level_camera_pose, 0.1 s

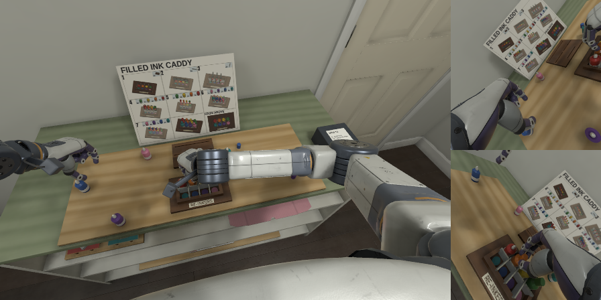R -107 559 320, -3 100 5, -60 -6 79, 6, tips 15 35 124, 24 56 125, 6 56 125, -11 43 56, -22 42 51. L -383 484 303, 0 100 0, -22 0 -98, 24, tips 15 -19 124, 15 -74 126, 6 -43 74, -10 -40 66, -22 -40 59. Base. Camera 1448, 0 80 60, 100 0 0
R473640330497600505440494579006t500500500i500500500m500500500r500500500l500500500 L404621326500600500478500402024t500500500i500500500m500500500r500500500l500500500 B500500500

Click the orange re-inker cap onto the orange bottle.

R473640330497600505440494580004t500499500i500501500m500501500
